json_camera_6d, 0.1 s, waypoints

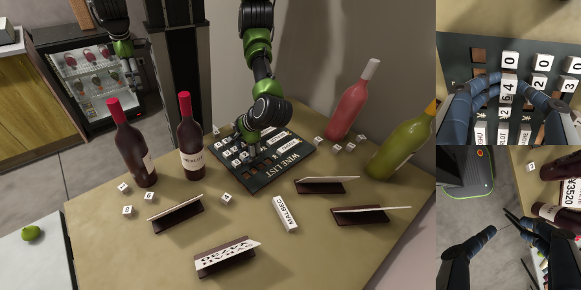R -279 -204 682, 13 88 47, 38 39 -84, 37, tips 0 -28 146, 12 26 146, -12 26 146. L 93 33 691, 1 70 72, -58 -58 57, 20, tips 0 19 145, 12 -18 146, -12 -18 146. Base. Camera 1389, -1 -70 -72
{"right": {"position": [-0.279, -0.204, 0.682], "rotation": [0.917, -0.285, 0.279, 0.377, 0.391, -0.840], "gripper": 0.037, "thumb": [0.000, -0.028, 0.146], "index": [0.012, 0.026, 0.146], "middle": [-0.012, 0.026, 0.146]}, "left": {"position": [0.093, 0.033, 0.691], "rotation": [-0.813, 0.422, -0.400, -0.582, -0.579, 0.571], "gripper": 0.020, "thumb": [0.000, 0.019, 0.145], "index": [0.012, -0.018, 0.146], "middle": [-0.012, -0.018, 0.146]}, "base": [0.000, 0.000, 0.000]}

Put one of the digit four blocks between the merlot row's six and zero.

{"right": {"position": [-0.279, -0.204, 0.682], "rotation": [0.917, -0.284, 0.280, 0.377, 0.390, -0.840], "gripper": 0.038, "thumb": [0.000, -0.028, 0.146], "index": [0.012, 0.027, 0.146], "middle": [-0.012, 0.027, 0.146]}, "left": {"position": [0.095, 0.036, 0.691], "rotation": [-0.812, 0.423, -0.401, -0.583, -0.578, 0.571], "gripper": 0.005, "thumb": [0.000, 0.012, 0.142], "index": [0.012, -0.011, 0.144], "middle": [-0.012, -0.011, 0.144]}, "base": [0.000, 0.000, 0.001]}
